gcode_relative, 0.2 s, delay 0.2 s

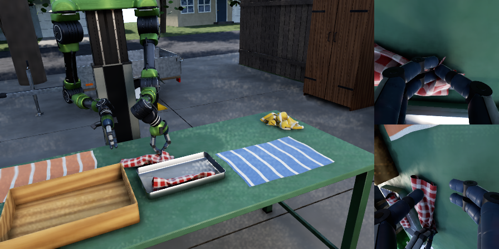R 497 -125 67, 61 1 -79, -78 14 -61, 37, tips 0 -28 146, 12 26 147, -12 27 147. L 612 84 34, 5 -1 -100, 1 100 -1, 0, tips 0 6 143, 12 -6 145, -12 -6 145. Base. Camera 1791 -231 673, -86 33 -39, 38 92 -5

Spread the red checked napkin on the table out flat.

T2 G91 G1 X-0.3 Y3.6 Z8.1 A0.3 B-2.5 C-4.2 S0.0
T2 M100 (index) 0.0 1.6 -0.3
T2 M100 (middle) 0.0 1.4 -0.2
